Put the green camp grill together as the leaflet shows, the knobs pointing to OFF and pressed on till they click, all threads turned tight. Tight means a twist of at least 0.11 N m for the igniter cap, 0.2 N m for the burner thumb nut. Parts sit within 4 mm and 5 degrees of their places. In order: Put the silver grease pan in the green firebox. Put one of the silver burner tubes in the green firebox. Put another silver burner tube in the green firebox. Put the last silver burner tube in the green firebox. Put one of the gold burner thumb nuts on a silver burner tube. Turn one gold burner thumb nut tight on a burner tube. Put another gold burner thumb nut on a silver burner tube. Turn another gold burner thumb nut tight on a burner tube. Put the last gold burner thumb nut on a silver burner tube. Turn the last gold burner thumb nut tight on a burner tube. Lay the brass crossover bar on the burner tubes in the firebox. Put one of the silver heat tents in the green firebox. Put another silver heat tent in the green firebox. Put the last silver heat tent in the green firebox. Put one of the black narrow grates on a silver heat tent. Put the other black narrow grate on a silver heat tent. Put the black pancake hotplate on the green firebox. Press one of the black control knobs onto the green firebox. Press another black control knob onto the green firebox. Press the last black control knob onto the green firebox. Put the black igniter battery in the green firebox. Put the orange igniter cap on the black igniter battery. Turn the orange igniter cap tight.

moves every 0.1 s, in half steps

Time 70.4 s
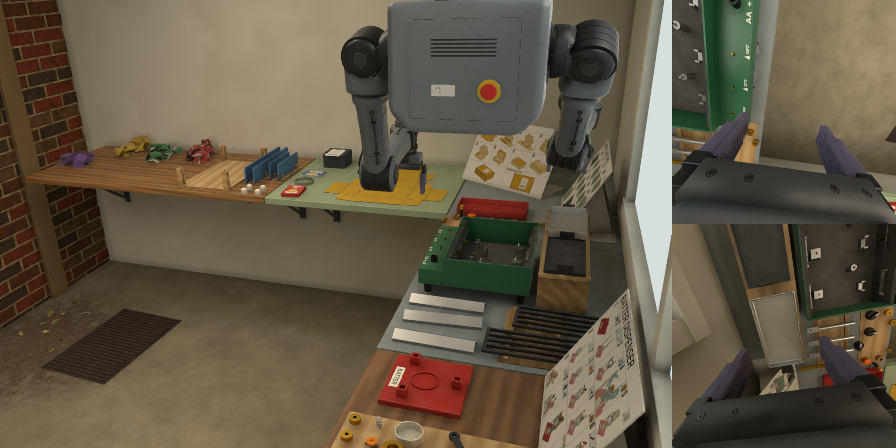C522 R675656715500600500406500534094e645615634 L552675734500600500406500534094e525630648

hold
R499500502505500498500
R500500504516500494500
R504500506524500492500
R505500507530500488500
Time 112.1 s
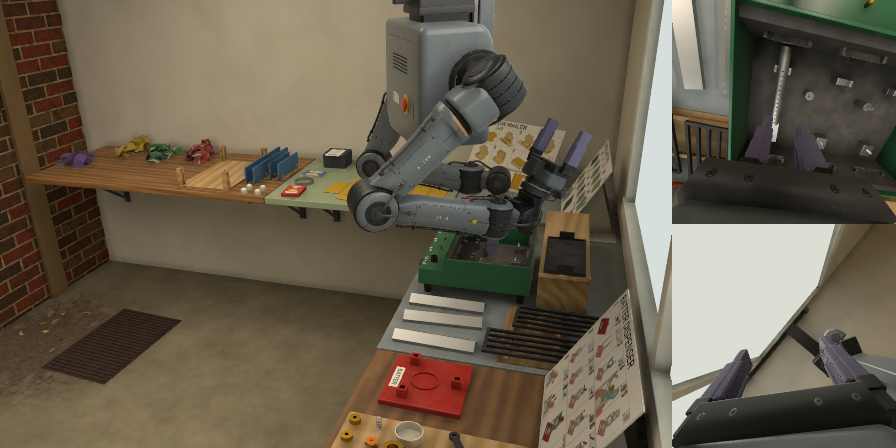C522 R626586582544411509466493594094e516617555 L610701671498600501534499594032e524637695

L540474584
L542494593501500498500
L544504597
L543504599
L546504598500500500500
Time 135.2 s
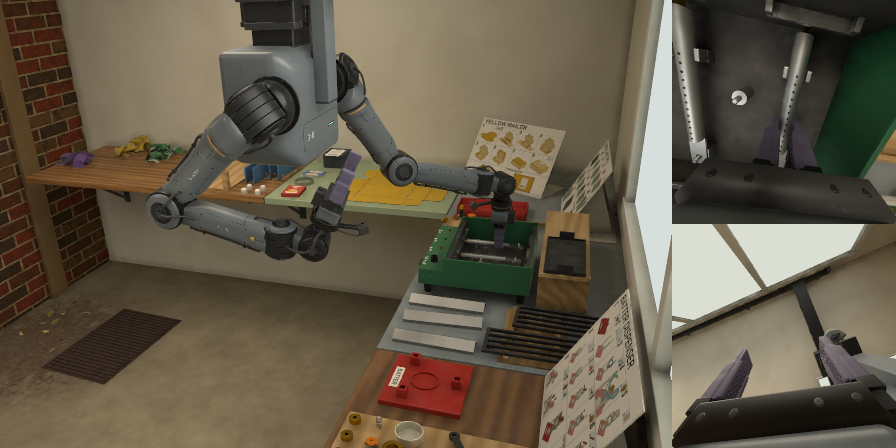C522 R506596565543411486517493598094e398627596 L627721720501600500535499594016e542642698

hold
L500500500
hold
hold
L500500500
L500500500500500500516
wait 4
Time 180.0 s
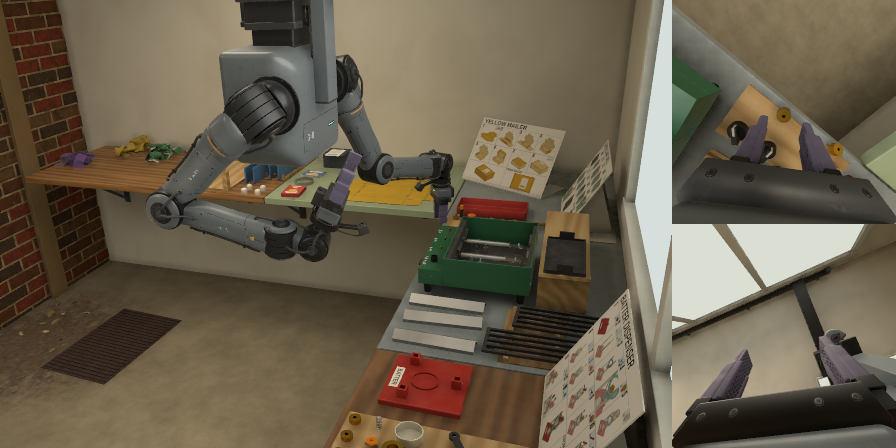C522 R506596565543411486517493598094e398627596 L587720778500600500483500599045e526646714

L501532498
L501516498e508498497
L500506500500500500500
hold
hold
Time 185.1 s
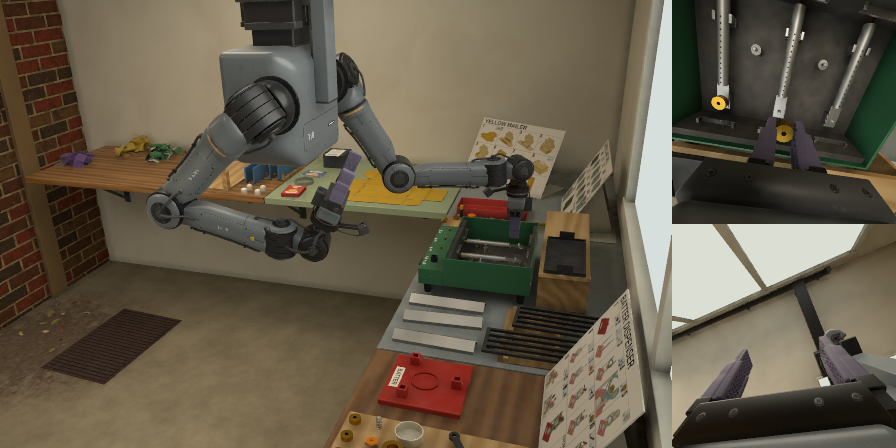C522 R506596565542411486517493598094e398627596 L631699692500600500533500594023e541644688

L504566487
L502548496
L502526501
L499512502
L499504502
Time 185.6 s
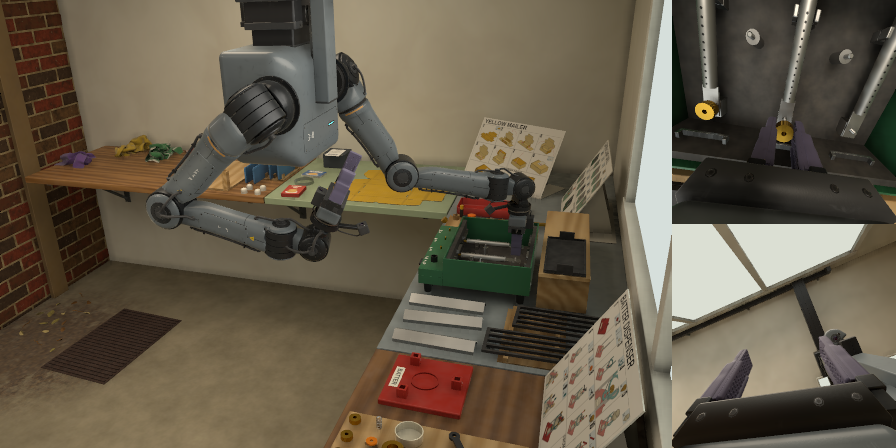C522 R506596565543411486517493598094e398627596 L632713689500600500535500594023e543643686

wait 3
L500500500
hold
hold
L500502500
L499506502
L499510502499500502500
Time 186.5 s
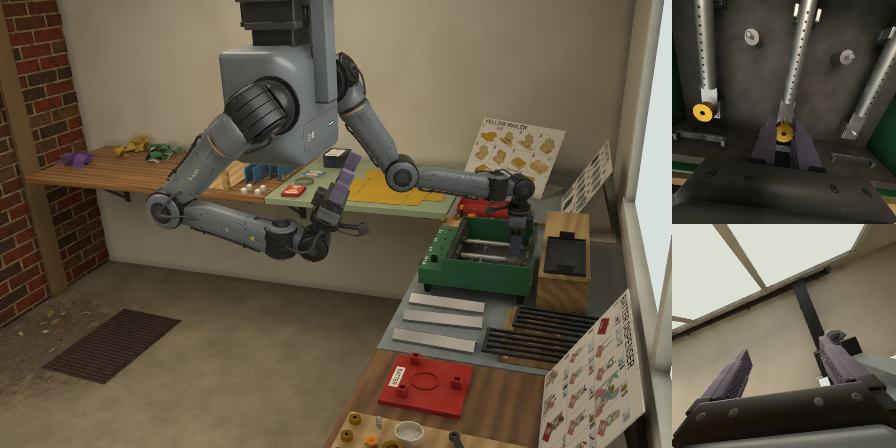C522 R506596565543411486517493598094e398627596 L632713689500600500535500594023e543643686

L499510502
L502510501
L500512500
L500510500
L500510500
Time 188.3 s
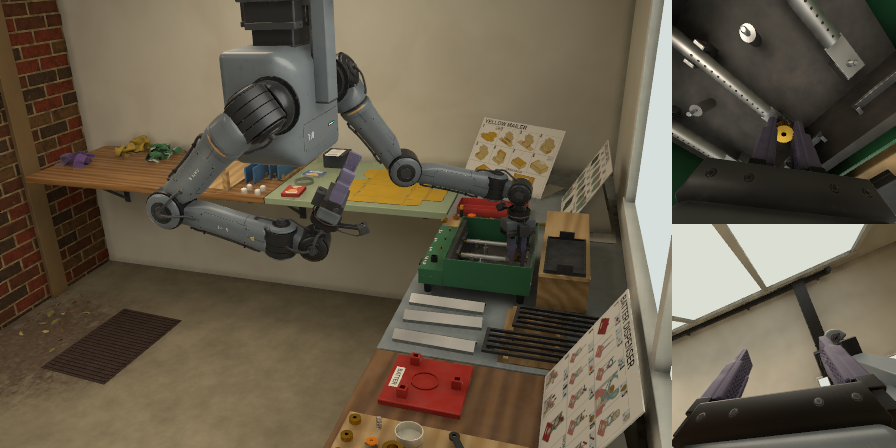C522 R506596565543411486517493598094e398627596 L633717689500600499599500510022e546641693

L499500497500612500500
L499500497500612500500
L497500496500612500500
L496498498500612500500e520480523
L496498498498612499500
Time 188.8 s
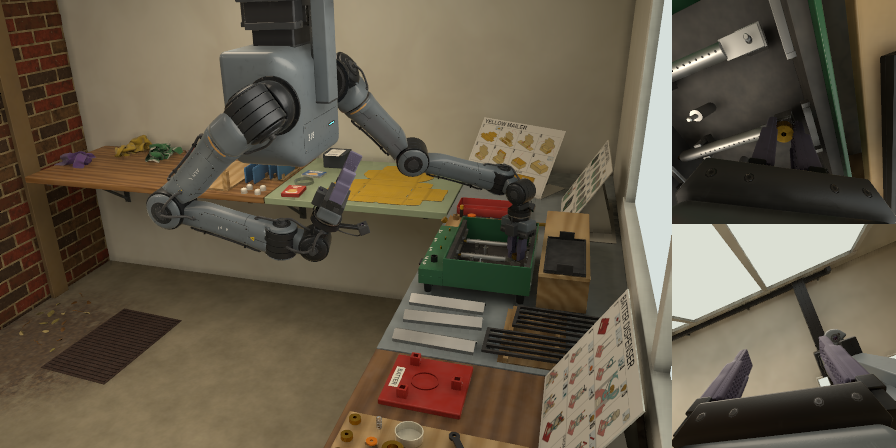C522 R506596565542411486517493598094e398627596 L633717689500600500555500417022e552635700

L496498498500612500500
L496498498500612500500
L496500500500604500510
L496500500500564500509
hold
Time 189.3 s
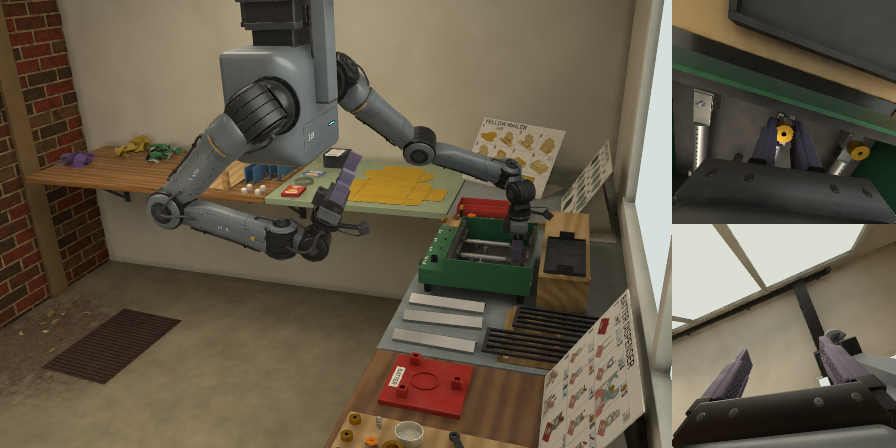C522 R506596565542411486517493598094e398627596 L633717689500600500476500403022e559628704

L496498500500502500500
hold
L499500502500498500500
L502500501
hold
hold
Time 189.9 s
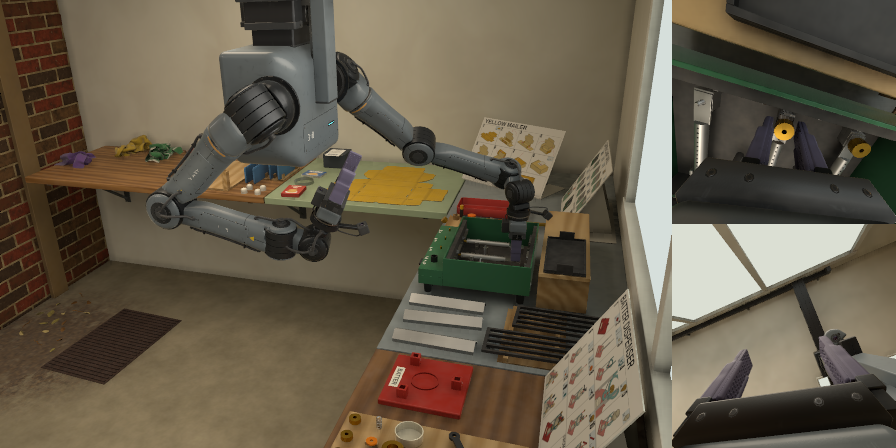C522 R506596565543411486517493598094e398627596 L632717689500600500476500403031e558628704

L501500498500452500500e486516491
L501500498500402500500
L498502499500388500500
L501500503500388500500e472530480
L502500501500386500500
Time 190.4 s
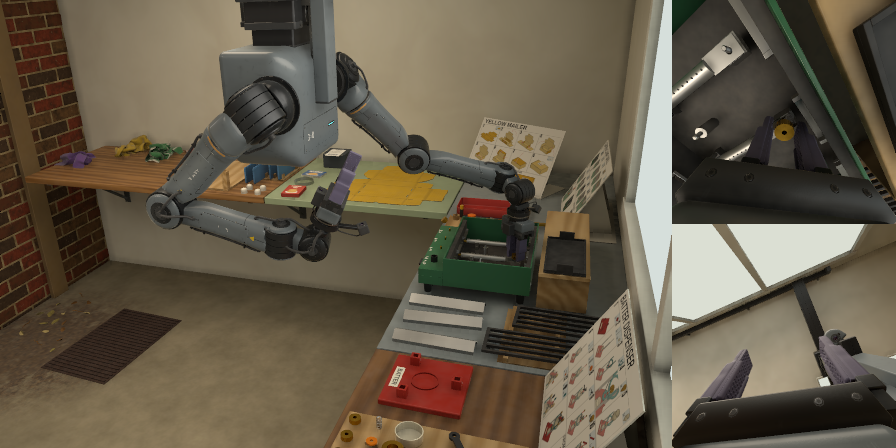C522 R506596565542411486517493598094e398627596 L633717689500600499553499415031e553634701

L498500499502386501500
L500500500502386501500
L500500500500388500500
L500500500500388500500
L501500498500388500500
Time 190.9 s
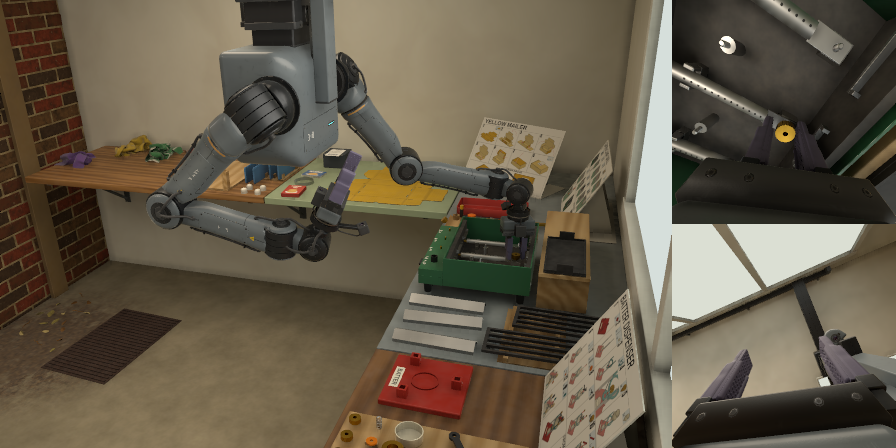C522 R506596565543411486517493598094e398627596 L632717689500600499600500509031e546640694

L501500498502388501500
L500500500502388501500
L500500500502386501500
L500500500502386501500
L502500501500388500500
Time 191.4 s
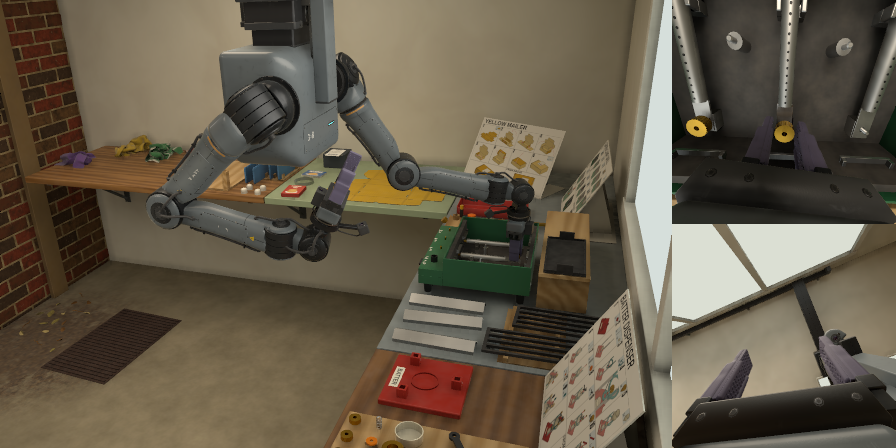C522 R506596565543411486517493598094e398627596 L632717689499600499537501593031e544642687

L500500500500388500500
L500500500502388501500e514490471
L500500500502388501500
L500500500502388501500
L499500502502388501500
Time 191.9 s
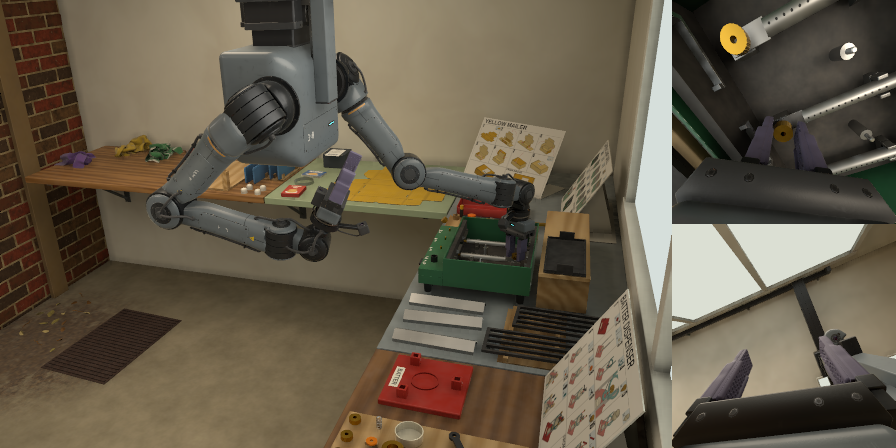C522 R506596565543411486517493598094e398627596 L632717689500600499435501576031e548639680

L502498501502386501500
L502498501502386501500
L501500498500388500500
L498500499500388500500
L500500500501388503500
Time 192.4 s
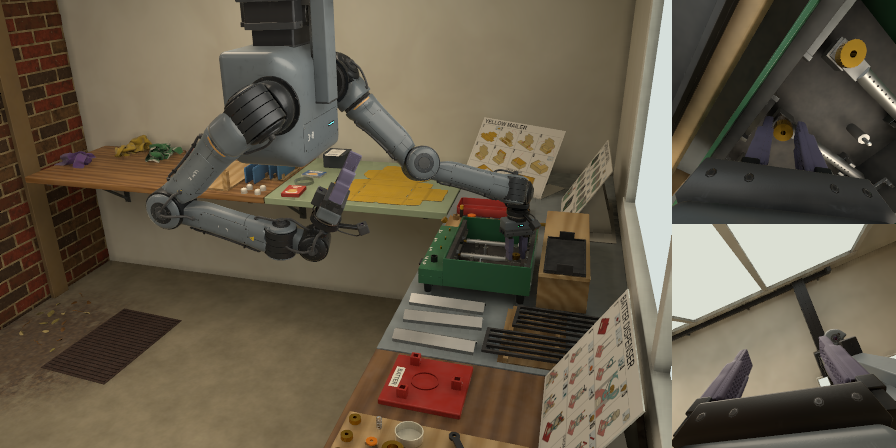C522 R506596565543411486517493598094e398627596 L632717689500600499403500476031e556631673

L502500501501388503500
L502498501502388501500
L498500499500394500484
L498500499500436500500
L500500500502480501500
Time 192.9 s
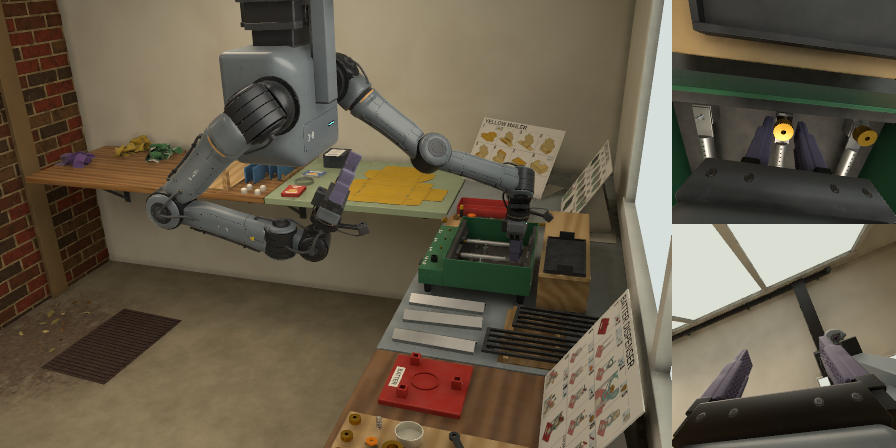C522 R506596565543411486517493598094e398627596 L632717689500600499461499408031e562624671

hold
L500500500500500500500
hold
hold
L500500500500500500490
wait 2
L500500500500550500500
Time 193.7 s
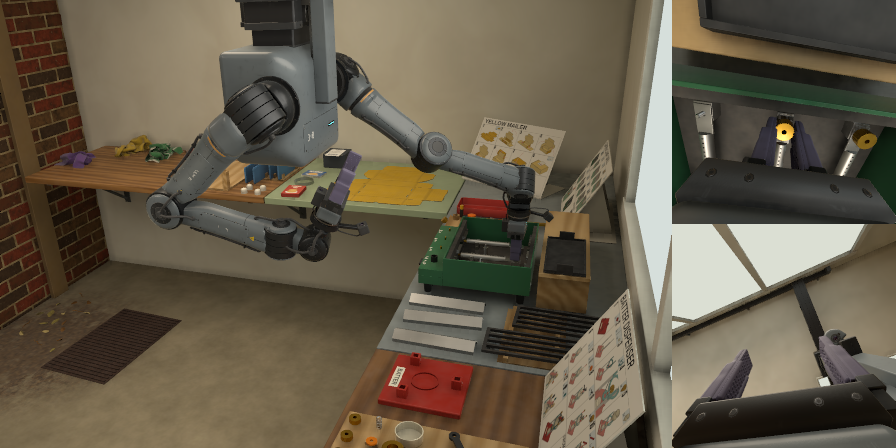C522 R506596565543411486517493598094e398627596 L632717689500600500462500407023e563624671

L500500500498598499500
L500500500498612499500
L500500500500614500500e471532510
L498500499500614500500
L498500499500612500500
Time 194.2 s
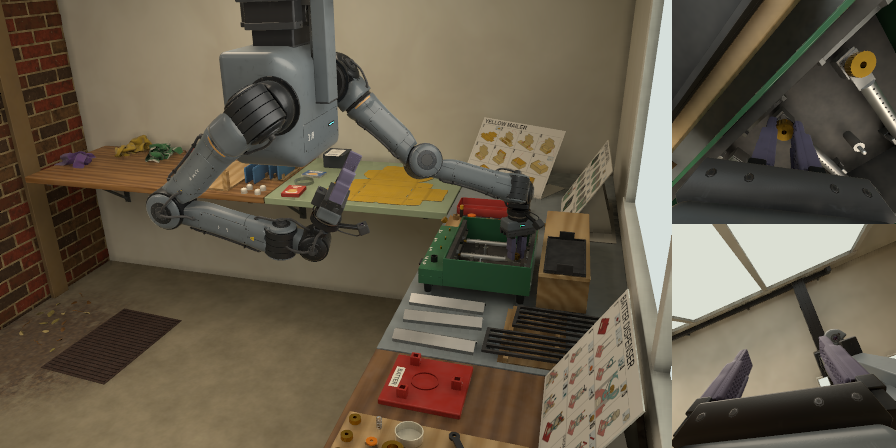C522 R506596565542411486517493598094e398627596 L633717689500600499401500484022e556631673

L498500499500614500500
L498500499500614500500
L498500499500614500500
L496500498500614500500
L496500498500614500500
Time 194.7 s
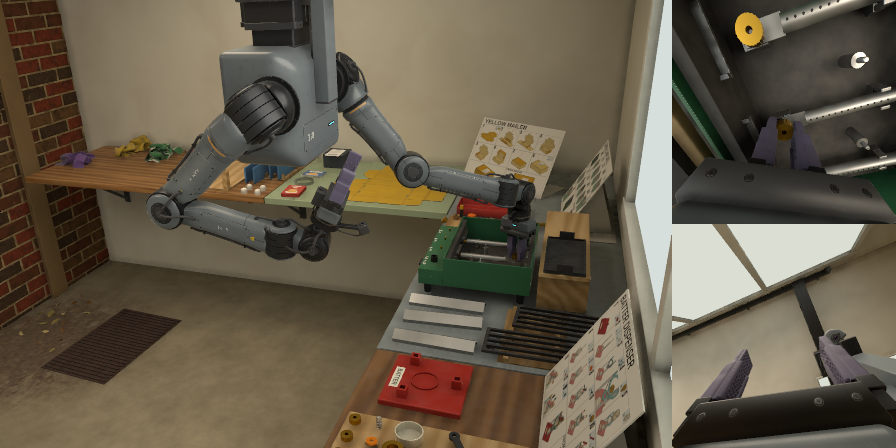C522 R506596565542411486517493598094e398627596 L633717689500600500441500581022e549638679

L496500498500612500500
L496500500500614500500
L496500500500614500500
L496500500500614500500
L496500500500614500500
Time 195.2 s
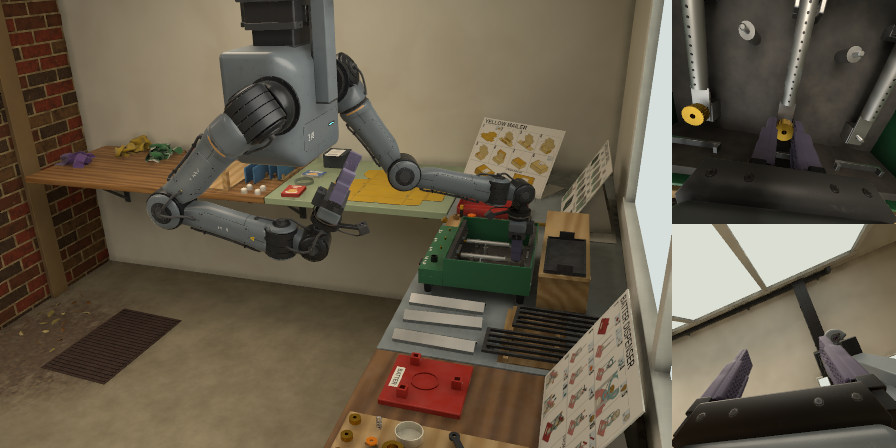C522 R506596565542411486517493598094e398627596 L633717689500600500544500590022e544642686

L496500500500614500500
L497500501500612500500
L497500501500612500500
L497498501500614500500
L497498501500614500500
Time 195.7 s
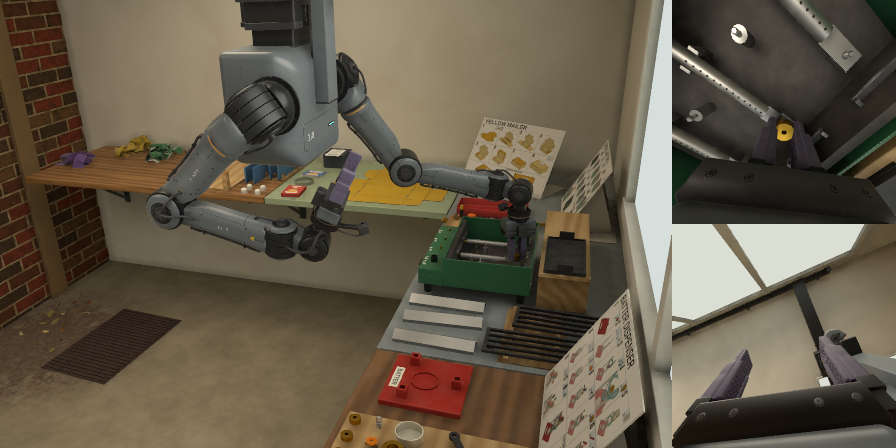C522 R506596565542411486517493598094e398627596 L633717689500600500600500502022e546640693

L497498501500614500500
L499498502500614500500
L499498502500614500500
L499498502500614500500
L499498502500614500500e524474520
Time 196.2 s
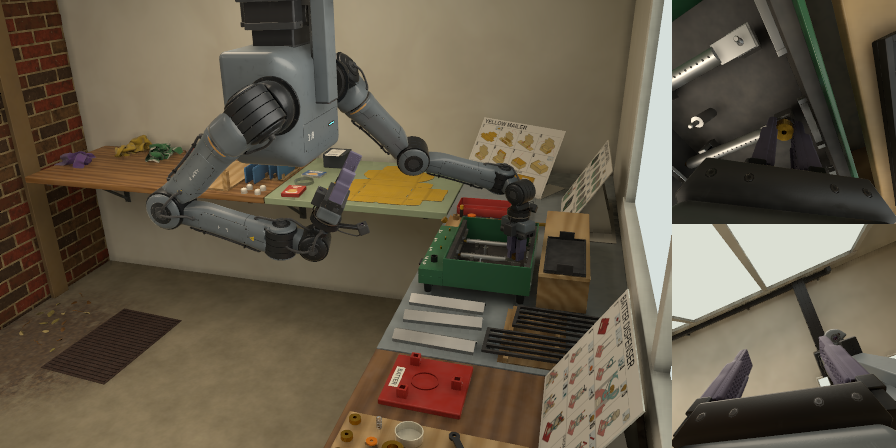C522 R506596565543411486517493598094e397627596 L632717689500600500547500412022e554633701

L500498500498612499500
L500498500498604499510
L500498500500564500509
L500498500500522500500
hold
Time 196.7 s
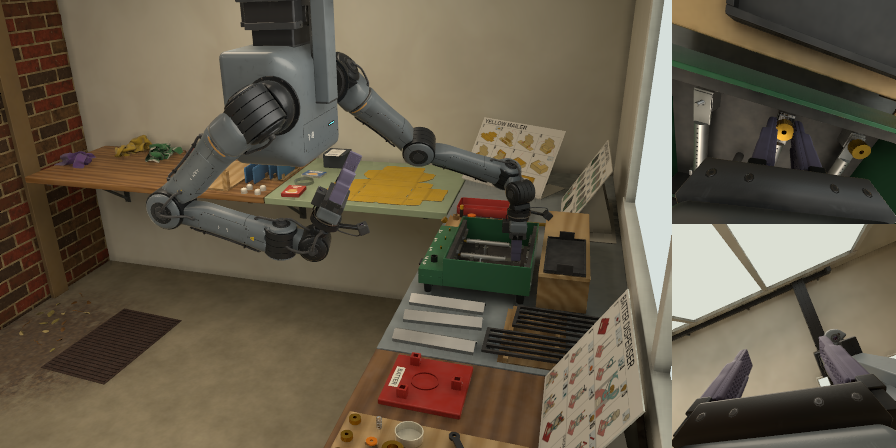C522 R506596565543411486517493598094e398627596 L632717689500600500476500403022e558628704

hold
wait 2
L500500500
hold
hold
L500500500500452500500
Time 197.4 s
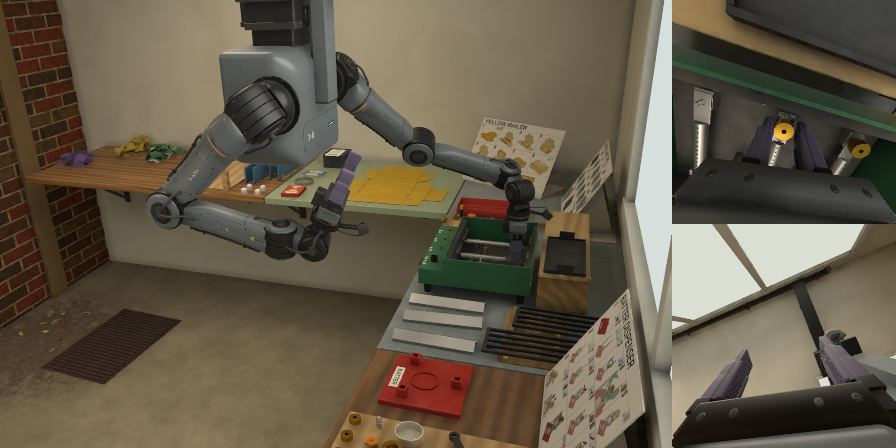C522 R506596565543411486517493598094e398627596 L632717689500600500482500402031e558628704

L500500500500404500500e477526487
L498500499500388500500
L498500499500386500500
L502500501500386500500
L500502500500388500500e469528472
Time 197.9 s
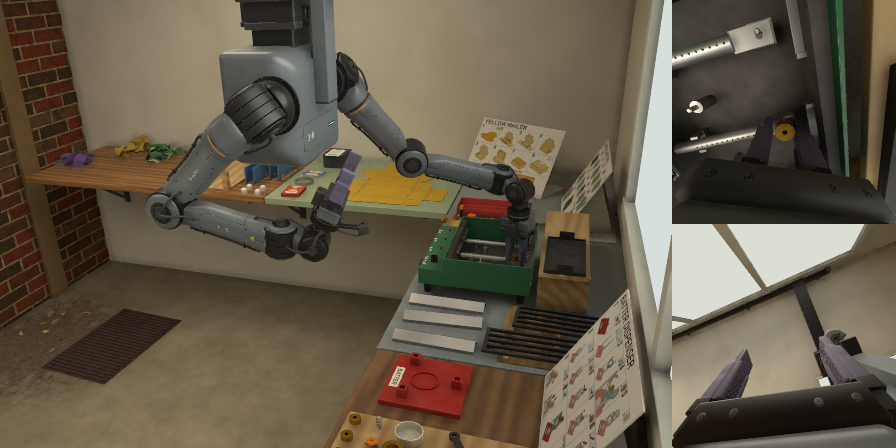C522 R506596565542411486517493598094e398627596 L633717689500600499578500438031e552635700

L500500500500388500500
L499500497502386501500
L500500500502386501500
L500500500500388500500
L500500500500388500500
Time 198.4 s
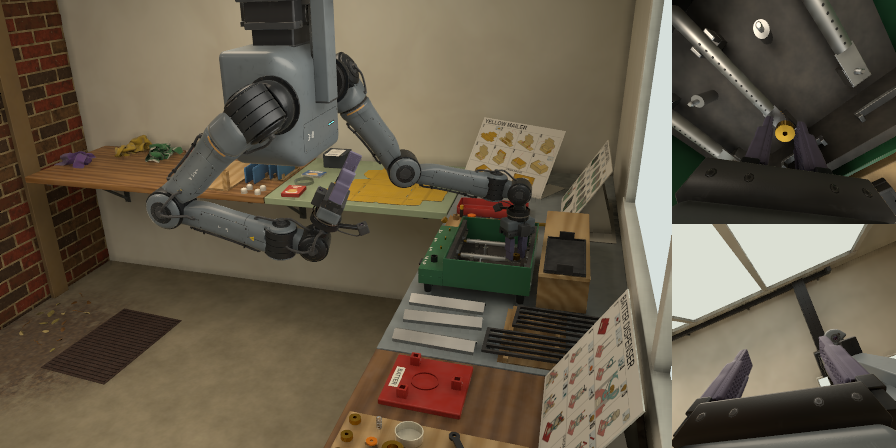C522 R506596565543411486517493598094e398627596 L632717689500600499591501541031e545641692

L501500498502388501500
L500500500502388501500
L500500500502388501500
L502500501502386501500
L503500499502388501500
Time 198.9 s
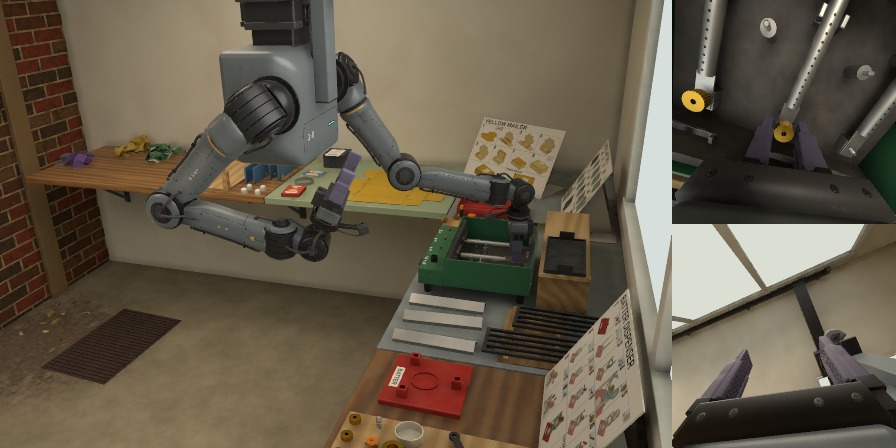C522 R506596565543411486517493598094e398627596 L632717689500600499505501600031e545641685

L500500500500388500500
L500500500500388500500
L500500500502388501500
L502498501502388501500
L500500500502388501500
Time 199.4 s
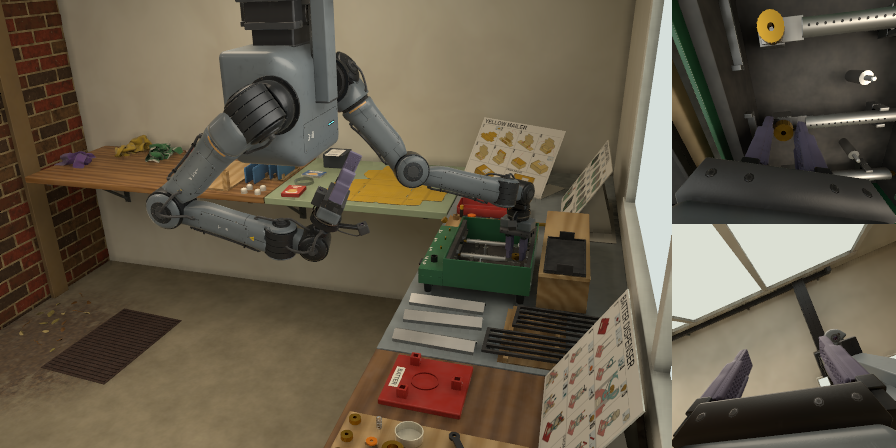C522 R506596565543411486517493598094e398627596 L632717689500600499414500551031e549638678

L499500502502386501500
L500500500500386500500
L500500500500388500500
L500500500501388503500
L500498500501388503500
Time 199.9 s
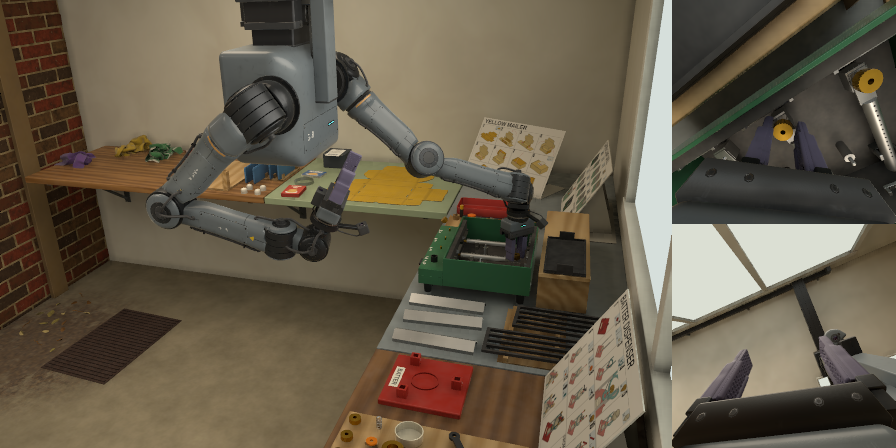C522 R506596565543411486517493598094e398627596 L632717689500600499416499446031e558629672

L502498501500388500500
L498500499500396500484
L498500499502436501500
L500500500502478501500
hold
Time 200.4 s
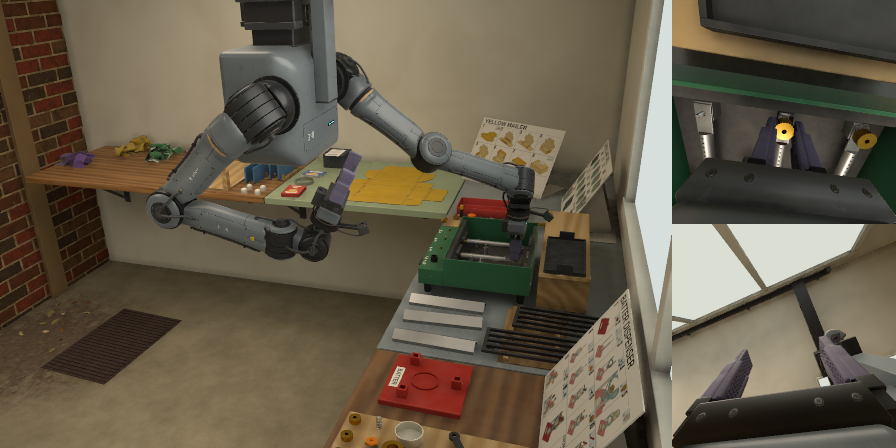C522 R506596565543411486517493598094e398627596 L632717689500600500463500407023e562624671

hold
hold
hold
L500500500500500500490
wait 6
L500500500500550500500
L500500500500598500500
L500500500500612500500
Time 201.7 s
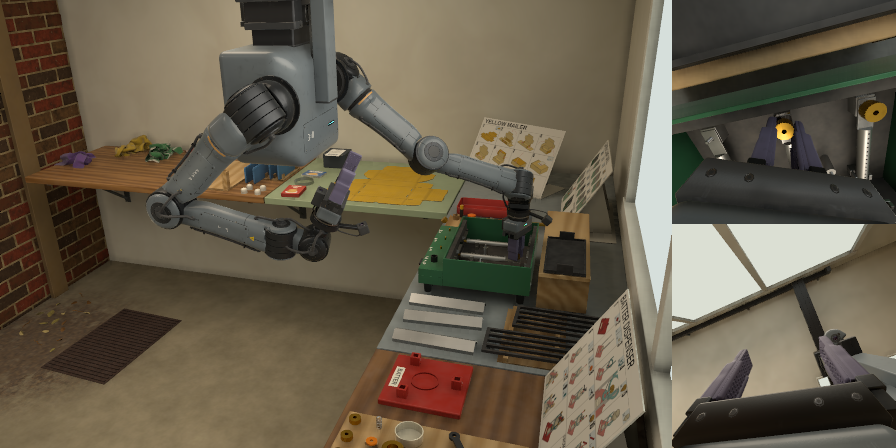C522 R506596565543411486517493598094e398627596 L632717689500600500424500435023e561626671

L501500498500612500500
L499500497498614499500
L499500497498614499500e466536519
L498500499500614500500
L498500499500614500500
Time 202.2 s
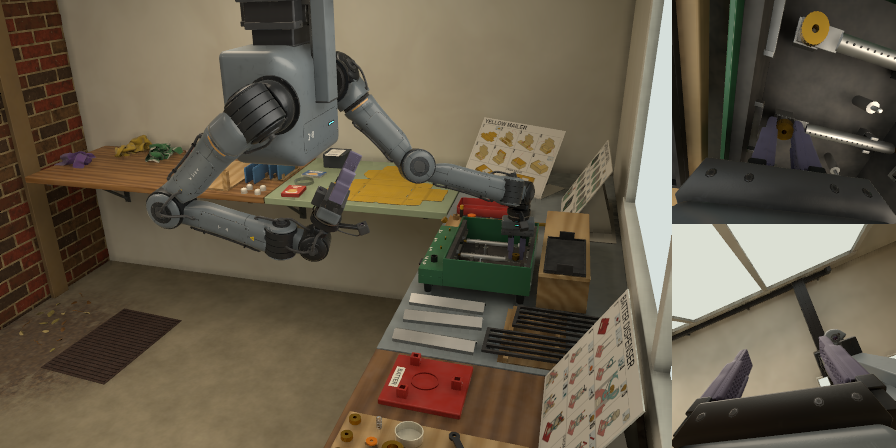C522 R506596565542411486517493598094e398627596 L633717689500600500407500538022e553634675

L498500499500614500500
L496500498500614500500
L496500498500614500500
L496500498500612500500
L496500500500614500500
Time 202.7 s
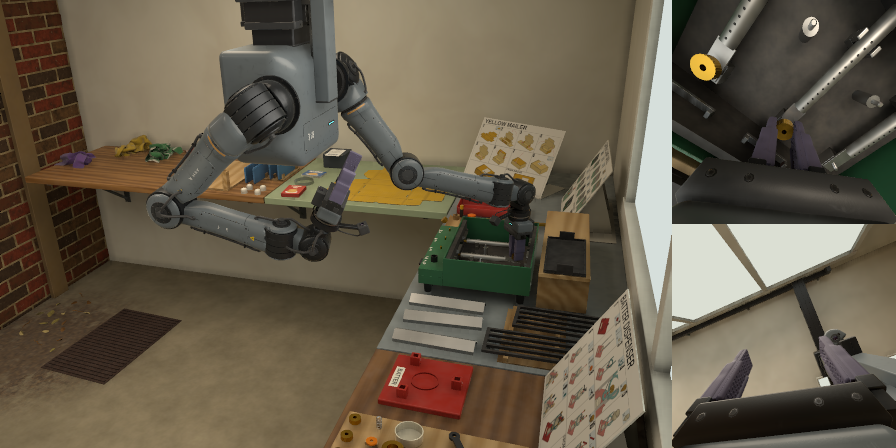C522 R506596565542411486517493598094e398627596 L633717689500600500491500600022e546640682

L496500500500614500500
L496500500500614500500
L496500500500614500500
L496500500500612500500
L497500501500614500500
